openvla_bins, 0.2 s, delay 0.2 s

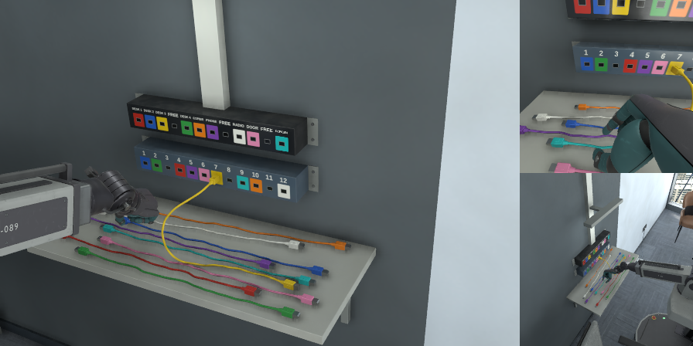R -312 107 1448, -40 59 70, 67 -33 66, 9, tips 14 28 121, 15 68 123, 7 36 87, -8 31 78, -18 32 70. Base. Camera 820, -5 -89 -46

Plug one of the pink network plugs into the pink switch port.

120 139 129 131 115 120 24 128 128 128 128 128 128 128 128 128 128 128 128 128 128 128 128 128 128
